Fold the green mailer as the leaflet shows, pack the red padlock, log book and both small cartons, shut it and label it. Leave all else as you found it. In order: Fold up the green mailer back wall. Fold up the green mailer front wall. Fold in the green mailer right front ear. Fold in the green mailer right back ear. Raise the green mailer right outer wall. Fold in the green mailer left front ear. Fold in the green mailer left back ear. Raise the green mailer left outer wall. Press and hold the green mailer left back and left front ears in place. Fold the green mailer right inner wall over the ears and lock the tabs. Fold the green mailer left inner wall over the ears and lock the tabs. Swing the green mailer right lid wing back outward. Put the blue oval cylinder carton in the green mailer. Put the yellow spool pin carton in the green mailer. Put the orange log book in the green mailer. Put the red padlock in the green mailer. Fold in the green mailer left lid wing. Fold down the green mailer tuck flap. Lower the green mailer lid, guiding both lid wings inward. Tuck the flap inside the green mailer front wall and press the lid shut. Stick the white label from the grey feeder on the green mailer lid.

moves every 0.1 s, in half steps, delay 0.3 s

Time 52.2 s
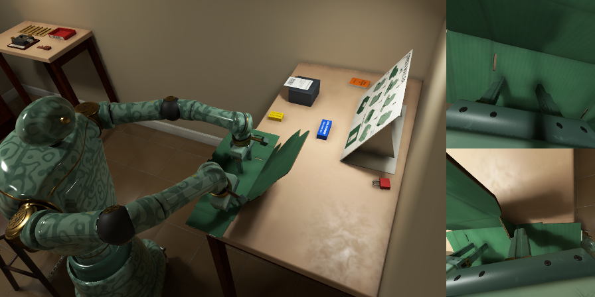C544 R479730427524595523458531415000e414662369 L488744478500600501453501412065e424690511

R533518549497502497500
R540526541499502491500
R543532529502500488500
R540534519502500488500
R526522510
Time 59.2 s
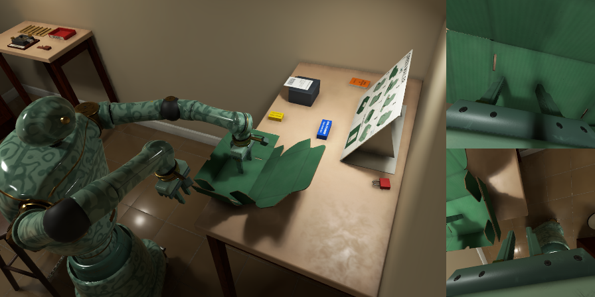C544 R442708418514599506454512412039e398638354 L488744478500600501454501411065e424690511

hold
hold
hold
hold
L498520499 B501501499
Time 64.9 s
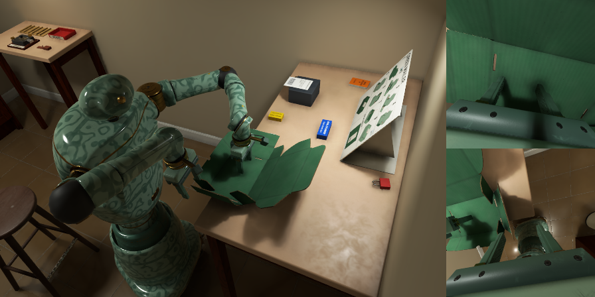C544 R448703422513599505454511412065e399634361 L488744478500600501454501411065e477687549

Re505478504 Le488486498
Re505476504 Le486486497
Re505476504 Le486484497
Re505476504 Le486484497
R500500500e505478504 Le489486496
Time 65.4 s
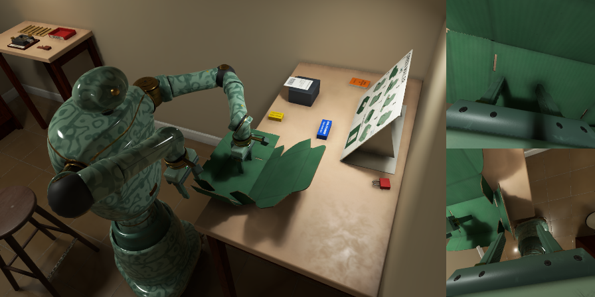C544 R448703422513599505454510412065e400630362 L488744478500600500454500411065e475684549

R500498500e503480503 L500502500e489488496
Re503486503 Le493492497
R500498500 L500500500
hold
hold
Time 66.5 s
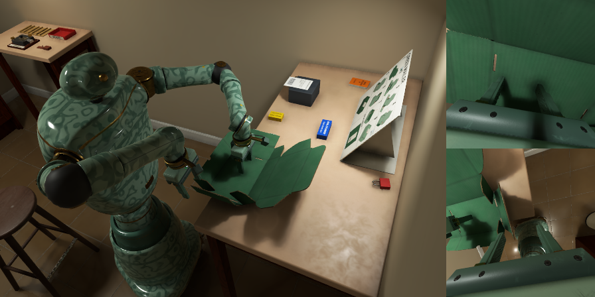C544 R448703422513599505454511412065e401623364 L488744478500600500454500411065e472679547

R580528577496498509500 L505406532489498507460
R567544577497500507500 L508404548484498509460
R559556576497500507500 L510418564482500508460
R554572572498500506500 L508448586484500503465
R547582563499500504500 L504476602488500498500
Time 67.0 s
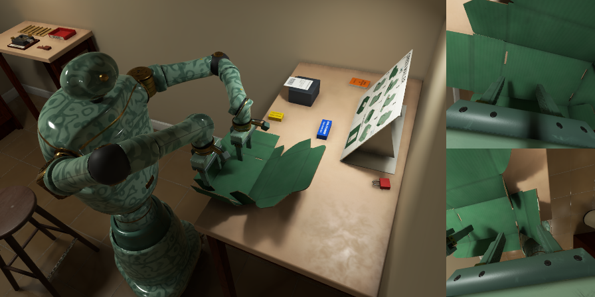C544 R467709439504600501454503411065e421630385 L490726483497600493455493411035e469670556

R529596541499500502500 L500494609493500497500
R514606520 L495502609493500495500
R504598506e518558520 L482508604493500491500
R501578503 L466516596490498488500
R499550502 L444526579487498482500
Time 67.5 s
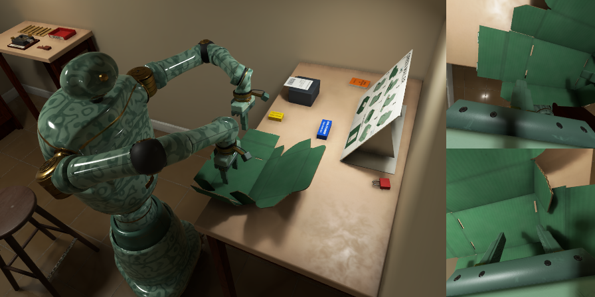C544 R476728451499600500454499411065e431644400 L491719506497598483455483412000e458669575

R498530499 L429536559486498480500
R498516499 L426546536484498479500
R498514499 L436556516483498483500
R498520499 L465568480483500489500
R498524499 L495574451484502496500
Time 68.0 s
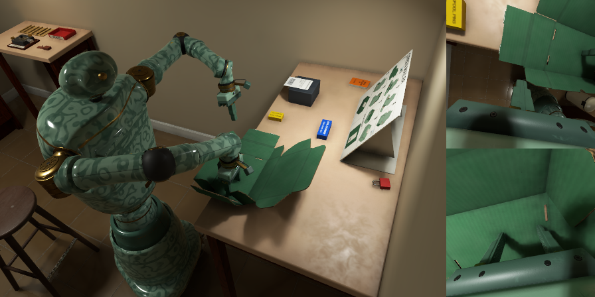C544 R477743452500600500454500411065e434655404 L479725526512595472453480414000e430667597

R498526499 L507552458489502500500
L507520481
hold
L503500499
hold
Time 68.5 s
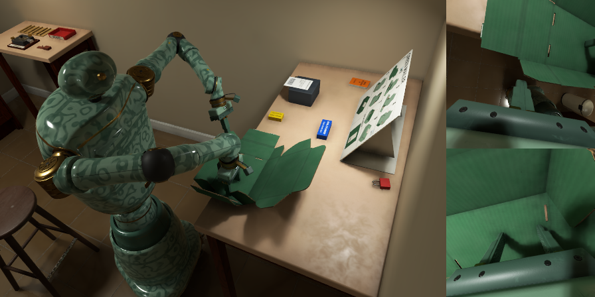C544 R477744452501600500454501411065e434655404 L472740521518590460451473417000e424667599

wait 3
L506500500
L509500499
L509500499
hold
hold
L503500499
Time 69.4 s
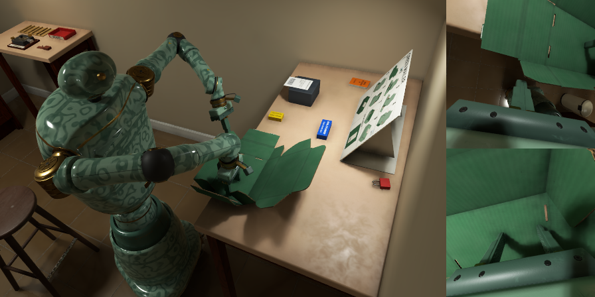C544 R477744452501600500454501411065e434655404 L473740521518590460451473417000e425668599

hold
R498522499 L515492495
R498518499 L528484489501498503500
L537480482502500507500
L536480477503500508500
L532480472505502510500
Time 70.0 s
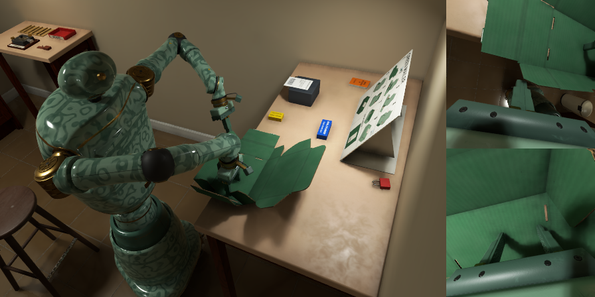C544 R477744452501600500454501411065e434655403 L475739520518590460451473417000e425668599

L531478464507502511500
L525480456507502511500
L520482448507502511500
L511486442507502511500e562504455
L504490438507502511500e561498451
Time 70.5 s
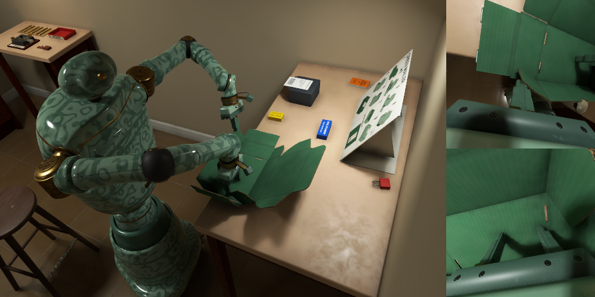C544 R477743452501600500454501411065e434655403 L483734513510593464453473416000e437671593

L495496438508502514500
L487502439510502514500
L473510443506502513500
L463518450500502511500
L455524462496500511500
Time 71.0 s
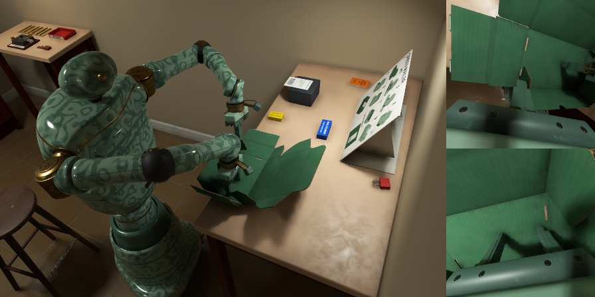C544 R477743452501600500454501411065e434655403 L483731497497596472455474415000e455672578

L454524474496500509500
L468518488
L493506497
L527488512501500498500
L555474529503500493500
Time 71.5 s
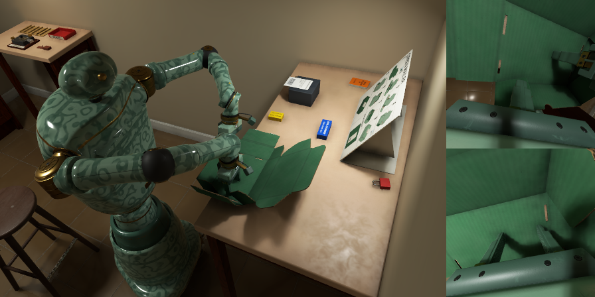C544 R477743452501600500454501411065e434655403 L474736488490595471456470415000e459674573

L560474550500498487500
L551480564497498486500
L551486562493498489500
L559490548492498493500
L577486523492500499500
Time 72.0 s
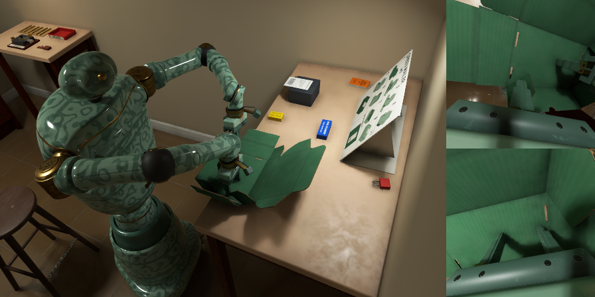C544 R477743452501600500454501411065e434655403 L483732495496596471455473415000e457673576

L592482500492500503500
L601482487493502506500
L603490483493502506500
L601500481493500506500
L602508479495500507500
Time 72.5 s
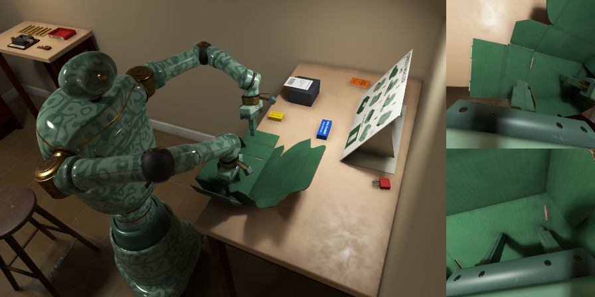C544 R477743452501600500454501411065e434655403 L504727502497593464455467417000e457673576

L602512479496500505500e551504404
L598516477496500505500
L571532477497500503500
L536552477
L513562483
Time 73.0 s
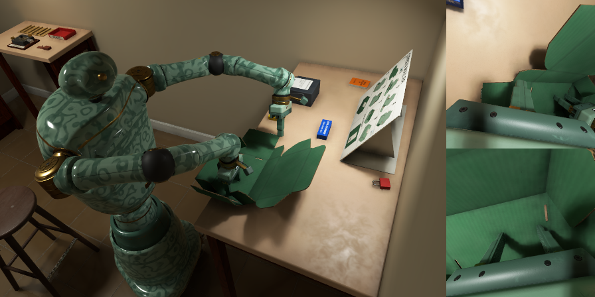C544 R477743452501600500454501411065e434655403 L530729497491591459457460419000e470674552

L500562487
L486542492503500499500
L470516499
L464490506505500498500
L463478507505498498500
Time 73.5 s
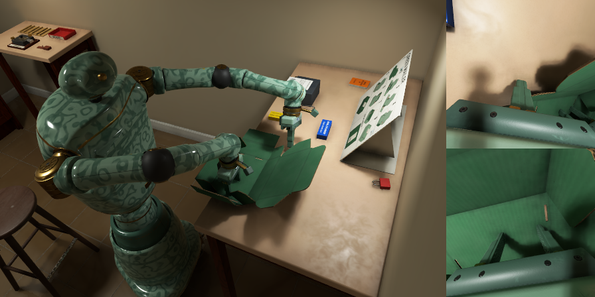C544 R477743452501600500454501411065e434655403 L534741493491591459457459420000e473680542

L463472503505500498500
L460474498504500500500
L459474491504500500500
L457474484504500500500e489476528
L457476477505500498500
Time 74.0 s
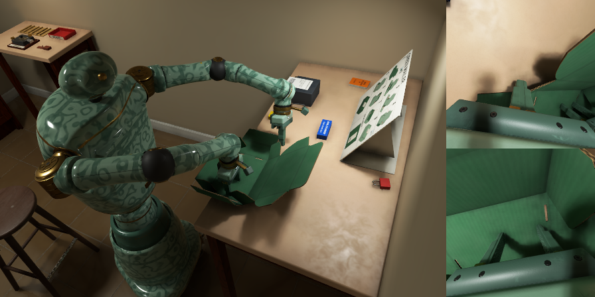C544 R477743452501600500454501411065e434655403 L525737495493593463456464418000e469678554

L457476473507500498500
L458482465507500498500
L460488459507500498500
L466498455505500498500
L472508451505500498500
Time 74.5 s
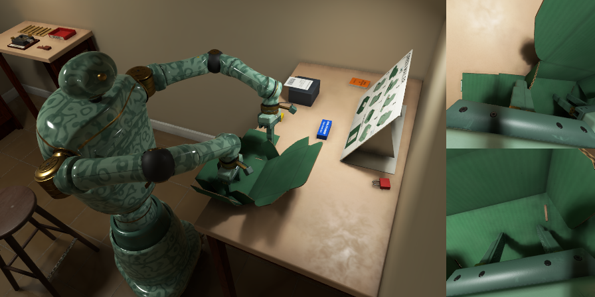C544 R477743452501600500454501411065e434655403 L512730489496595468456470416000e467672561

L479518447499500497500
L489526444493500495500
L499530451489500496500
L507530458489500496500
L507522475
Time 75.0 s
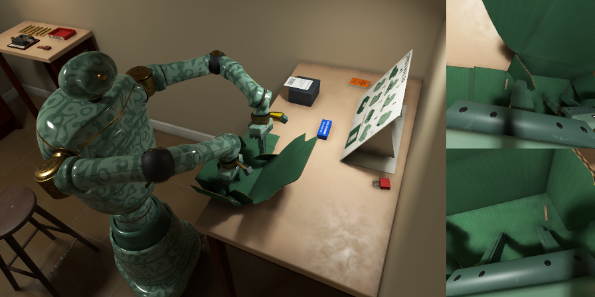C544 R477743452501600500454501411065e434655403 L506732478499595470455473415000e469672557

L505508493
L500482528506500502500
L498462561511500506500
L513462580510500508500
L530474584504502506500
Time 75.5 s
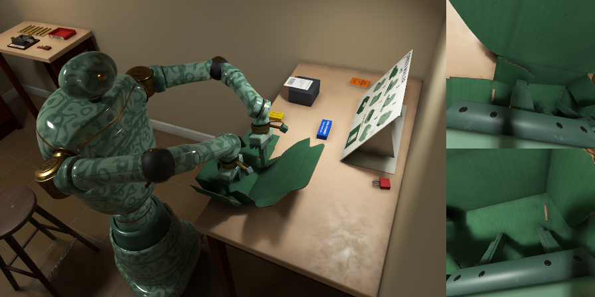C544 R477743452501600500454501411065e434655403 L506735473500594466454470416000e470676554

L526484589502502501500
L505488594505500493500
L478484598511498487500
L458480600515496484500
L449496596508496478500
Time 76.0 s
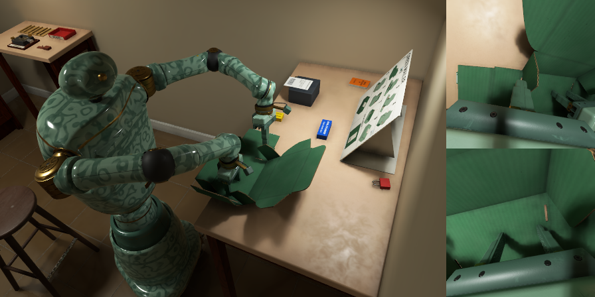C544 R477743452501600500454501411065e434655403 L509729494499596470454473415000e464672566

L448516594501496470500
L450536588493496467500
L452548582487496465500
L451554578484496464500
L453550574484498464500
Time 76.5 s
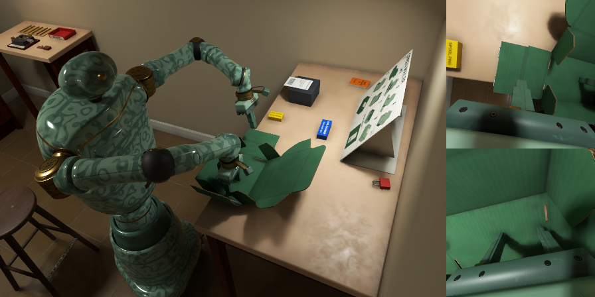C544 R477743452501600500454501411065e434655403 L497729519522594474453487413000e441670590

L469530548490500477500
L488512519
hold
hold
hold
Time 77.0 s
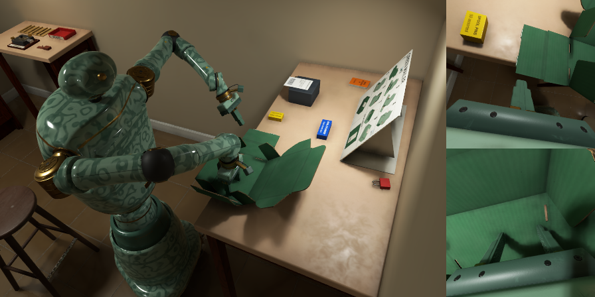C544 R477743452501600500454501411065e434655403 L487739534543583465452488413000e418666601

hold
hold
L501500498
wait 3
L507528492
L514556486
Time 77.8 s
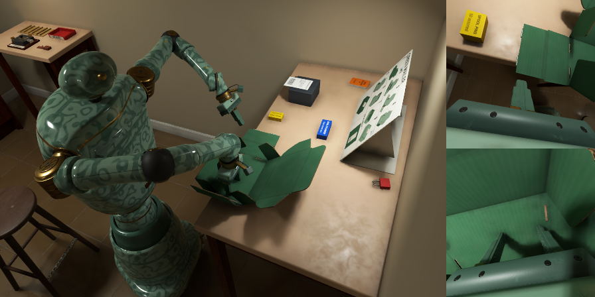C544 R477743452501600500454501411065e434655403 L488739534543583465452488413000e418666601

L520566482
L520556482
L522536481
L525514479498498499500
L521478489
